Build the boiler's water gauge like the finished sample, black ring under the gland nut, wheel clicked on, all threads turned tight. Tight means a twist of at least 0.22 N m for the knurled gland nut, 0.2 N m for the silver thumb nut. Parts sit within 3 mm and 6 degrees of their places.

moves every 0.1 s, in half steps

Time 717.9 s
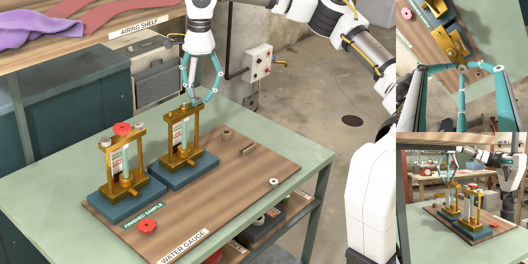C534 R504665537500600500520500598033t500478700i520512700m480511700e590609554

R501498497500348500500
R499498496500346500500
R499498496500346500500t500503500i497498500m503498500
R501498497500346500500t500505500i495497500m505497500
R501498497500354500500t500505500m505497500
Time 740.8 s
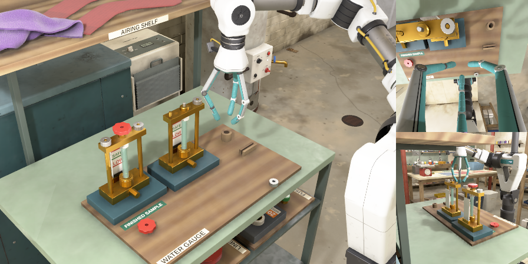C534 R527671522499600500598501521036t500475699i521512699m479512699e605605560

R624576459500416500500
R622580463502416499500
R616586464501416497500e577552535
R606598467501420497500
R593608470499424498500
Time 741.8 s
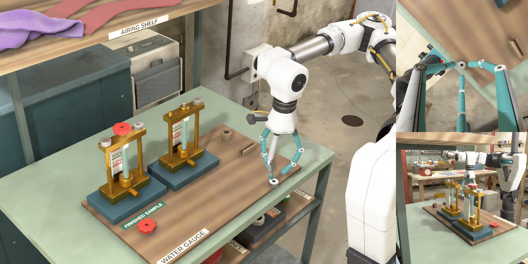C534 R559708513500600500544500590036t500475699i521512699m479512699e625628571

hold
hold
hold
hold
R499512496
R499526496e504510502
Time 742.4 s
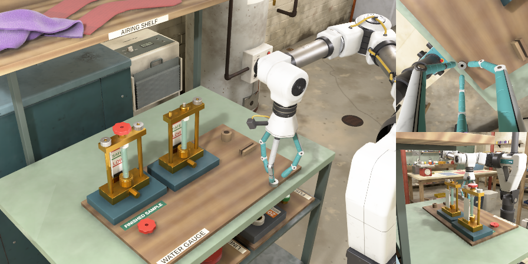C534 R559710513500600500543500590036t500475699i521512699m479512699e625629571

R499534496e501514502
R501530497e503510501
R501522497e506508501
Re508508502
R501506497
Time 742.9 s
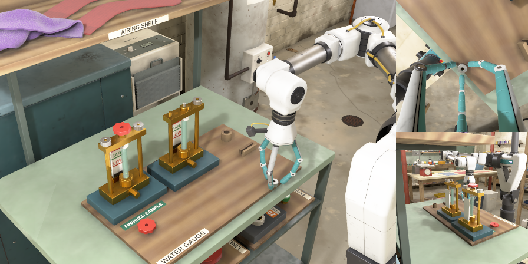C534 R559715513500600500543500590036t500475699i521512699m479512699e624631571

hold
hold
Rt500501500i498499500m502499500
Rt500507500i493496500m507496500
Rt500511500i490495500m510494500
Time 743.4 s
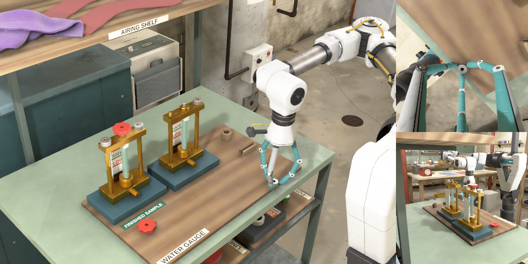C534 R559716513500600500543500590026t500480699i517509699m483509699e625632571

Rt500506500i500501500m501500500
Rt500502499i495497498m505497498
Rt500506497i488492495m512493495
Rt500510496i483490494m518489493
Rt500511496i484492494m516491494
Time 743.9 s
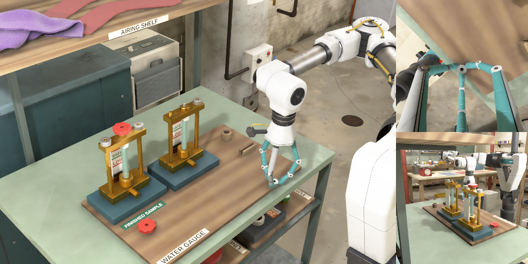C534 R559716513500600500543500590020t500483698i515508699m486508699e625632571

hold
hold
R496476498500494500500
R491450497500486500500
R472418498500470500500
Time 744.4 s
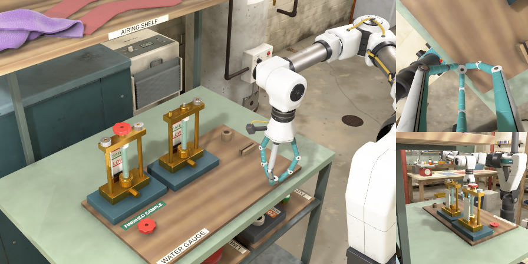C534 R559712513500600500539500592020t500483698i514508699m486508699e625630571

R451396499500454500500
R426386502503436501500
R407386503501424502500e439450478
R393392503501414502500
R383398502500408500500
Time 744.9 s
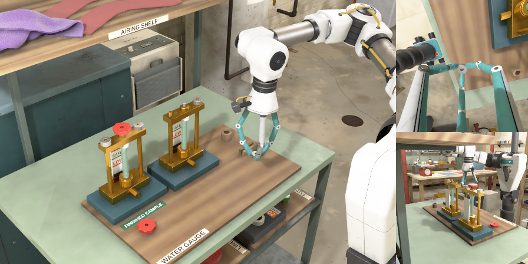C534 R543691514500600500494500600020t500483698i514508699m486508699e615621568

R377404504500402500500
R374406504501398502500
R374410504501398502500
R375410505501398502500e407470449
R375412508501400502500e408468444
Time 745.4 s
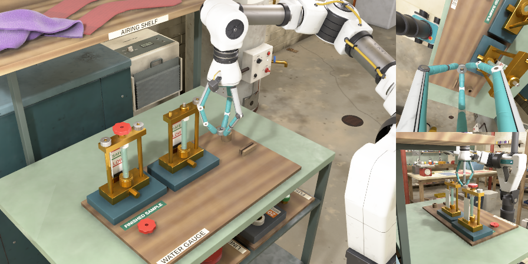C534 R518673516500600499432501574020t500483698i514508699m486508699e596616560

R373410509501404502500
R374412511502410503500
R377418511502418503500
R389438511502430503500t500509497i484493494
R405462509501446502500
